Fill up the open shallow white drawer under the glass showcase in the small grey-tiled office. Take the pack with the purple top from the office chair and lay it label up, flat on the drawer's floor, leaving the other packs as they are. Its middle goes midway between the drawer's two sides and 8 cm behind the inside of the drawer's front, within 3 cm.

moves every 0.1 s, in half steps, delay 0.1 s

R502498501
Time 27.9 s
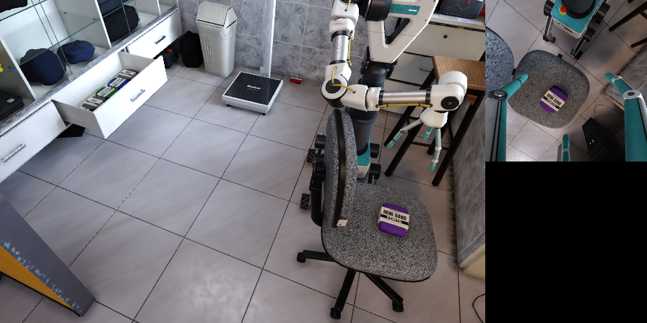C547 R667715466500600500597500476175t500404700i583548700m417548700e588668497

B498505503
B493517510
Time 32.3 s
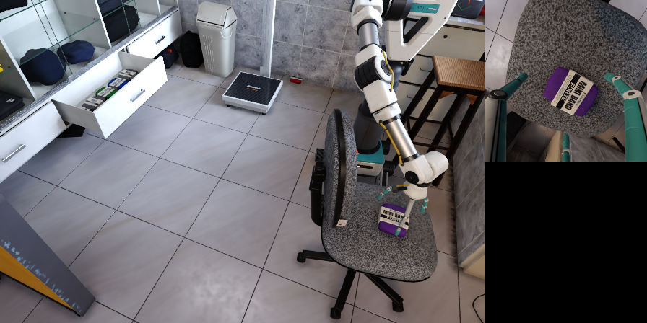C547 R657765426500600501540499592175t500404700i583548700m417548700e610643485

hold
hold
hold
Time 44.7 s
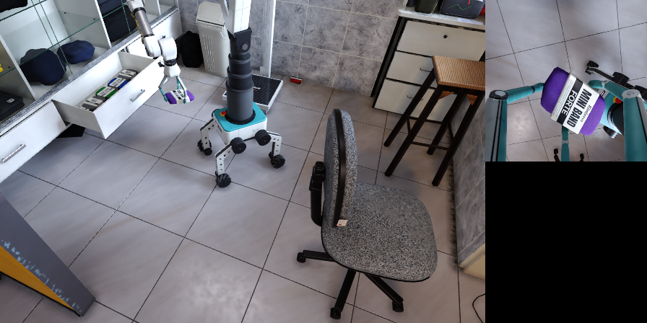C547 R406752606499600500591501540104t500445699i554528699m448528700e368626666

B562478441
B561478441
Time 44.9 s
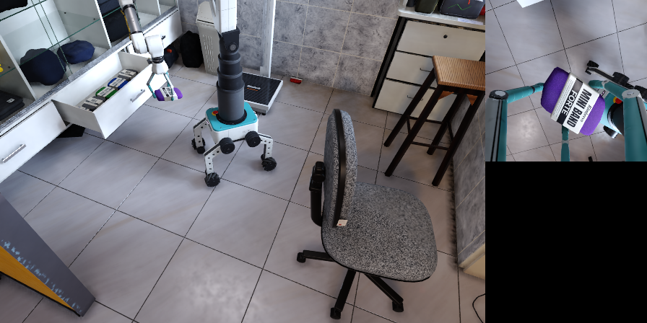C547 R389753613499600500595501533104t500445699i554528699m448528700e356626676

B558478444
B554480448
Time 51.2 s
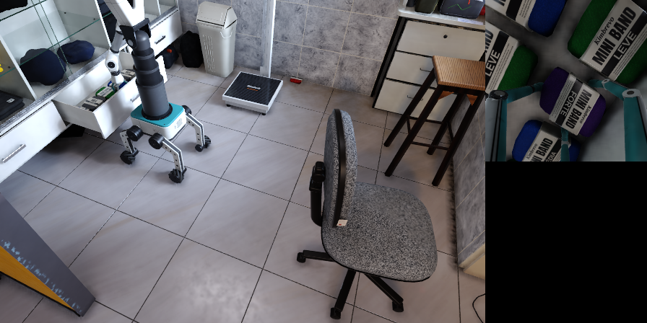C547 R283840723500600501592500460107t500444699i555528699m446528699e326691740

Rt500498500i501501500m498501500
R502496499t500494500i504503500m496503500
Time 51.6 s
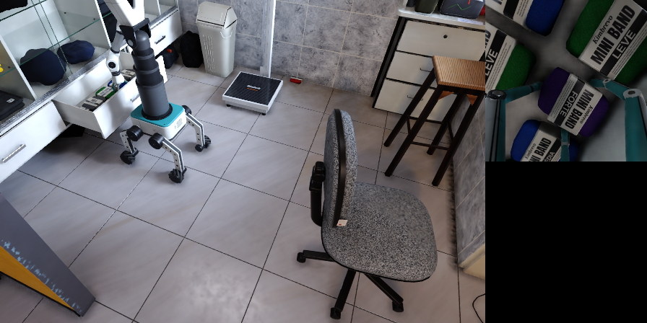C547 R284840723500600500592500460113t500440699i558530699m443529699e326690740

Rt500492500i505505500m495505500
Ri500501500m499501500
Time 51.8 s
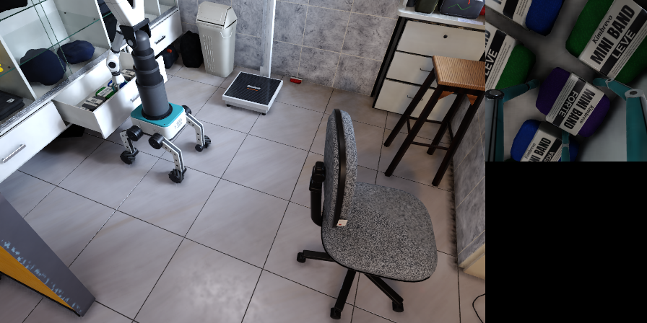C547 R284840723500600500592500460131t500429699i564535699m437535699e326690740

R501492498i498500500m501500500
R501482498
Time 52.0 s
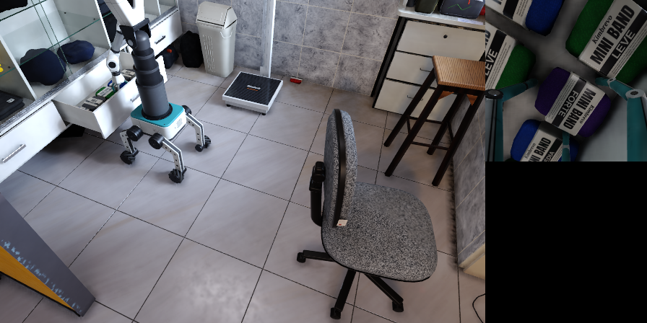C547 R284840723500600500592500460135t500427699i565537699m436536699e326690740

R500464500
R500444500
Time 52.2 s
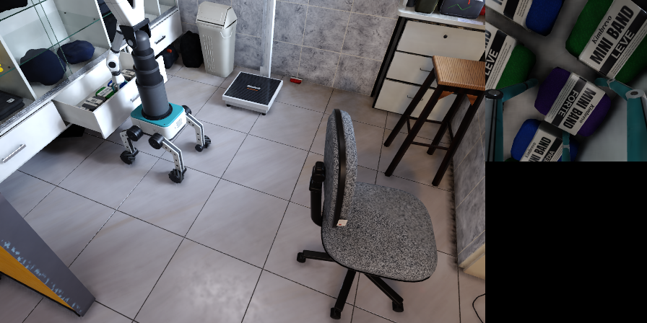C547 R284840723500600500592500460134t500427699i564537699m436536699e326690741

R501416498
R501392498
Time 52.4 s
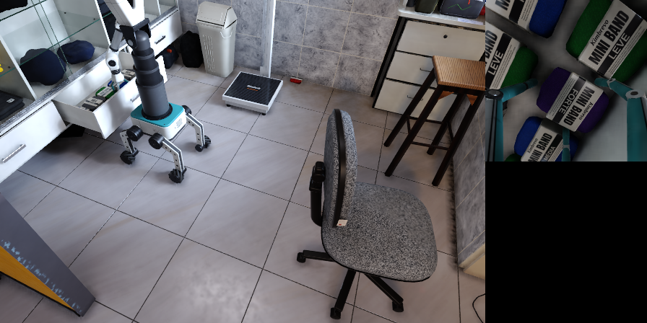C547 R284836723500600500592500460134t500427699i564537699m437536699e325687745

R503370499
R502358499e482396591
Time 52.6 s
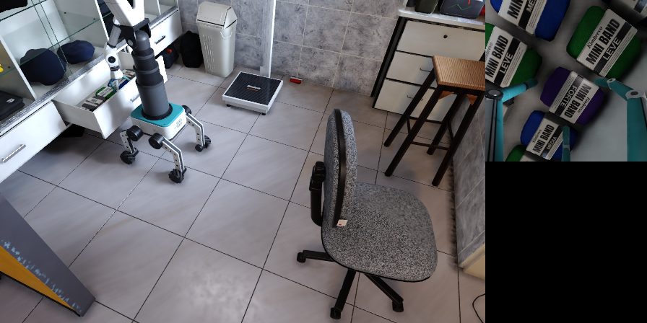C547 R284829723499600500592501460134t500427699i564537699m437536699e323681752

R503352499e487394584
R503352497e494396575
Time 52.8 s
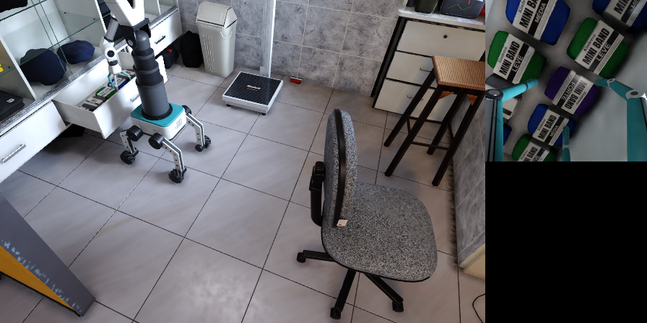C547 R284818723499600501592501460134t500427699i564537699m437536699e321672759

R503352497e500400569
R503356497e504406562
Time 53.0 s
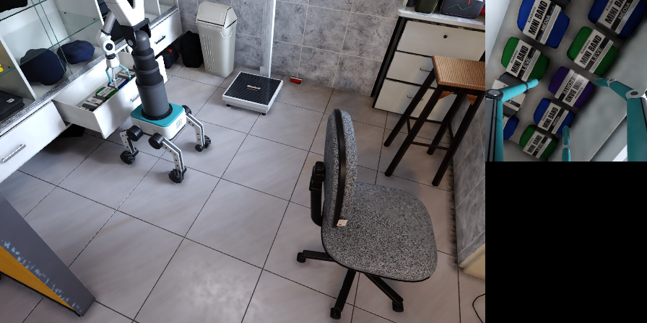C547 R284807723499600500592501460134t500427699i564537699m437536699e320664766

R502370499e507416552
R502392499e509432540
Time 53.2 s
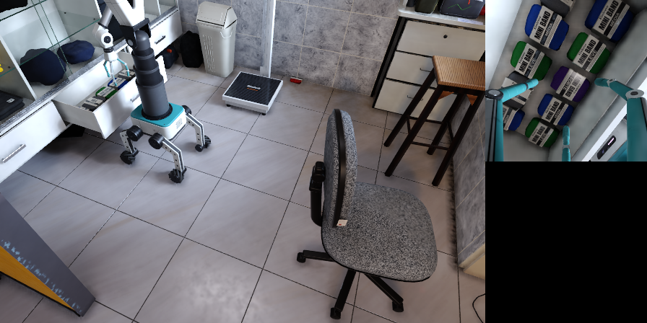C547 R284795723499600500592501460134t500427699i564537699m437536699e320656771

R502428499
hold
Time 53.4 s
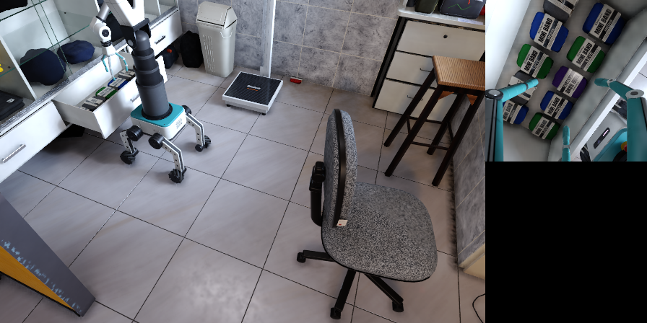C547 R284786723499600500592501460134t500427699i564537699m437536699e321650774

hold
hold
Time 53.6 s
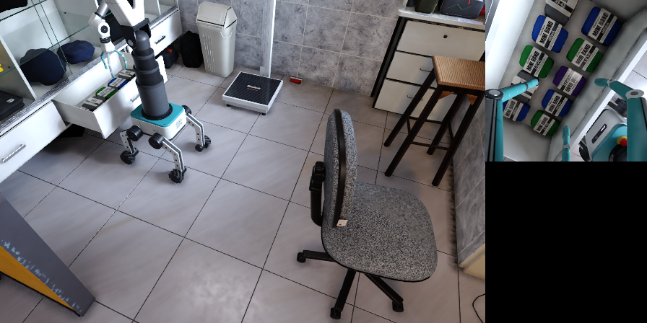C547 R284782723499600500592501460134t500427699i564537699m437536699e321647776

R499496498
hold
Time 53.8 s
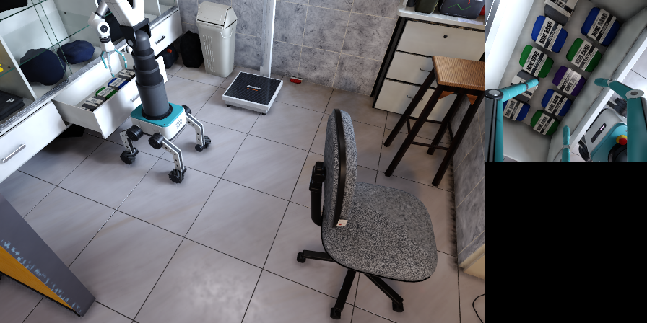C547 R284781723500600500592500460134t500427699i564537699m437536699e321647776

hold
hold
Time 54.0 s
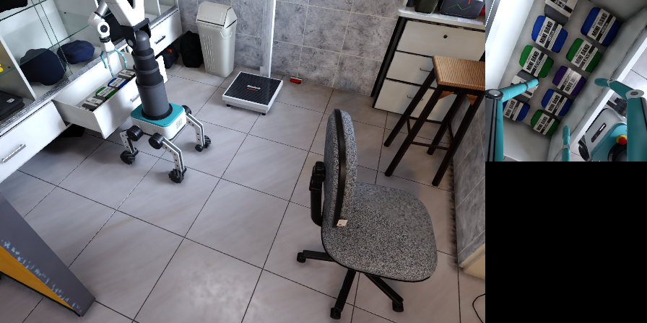C547 R284781723500600500592500460134t500427699i564537699m437536699e321647776

hold
R500498500
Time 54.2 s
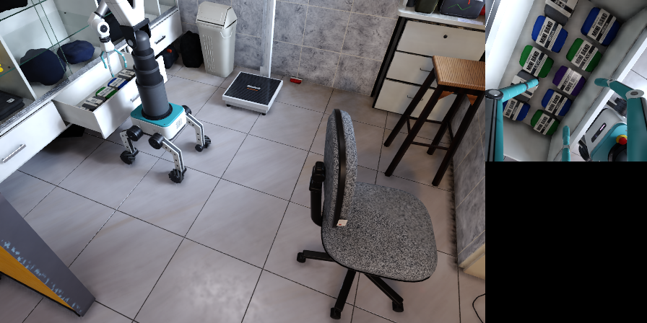C547 R284781723500600500592500460134t500427699i564537699m437536699e321647776

hold
hold
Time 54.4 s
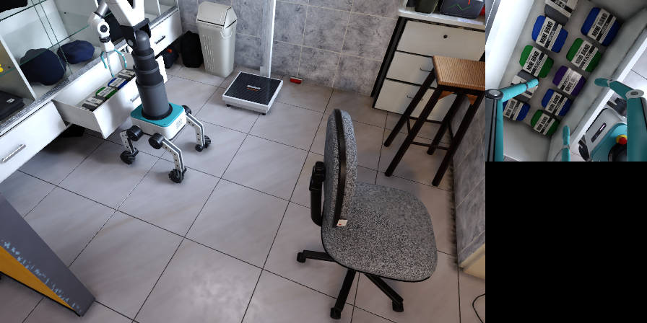C547 R284781723500600500592500460134t500427699i564537699m437536699e321647776

hold
hold
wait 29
done
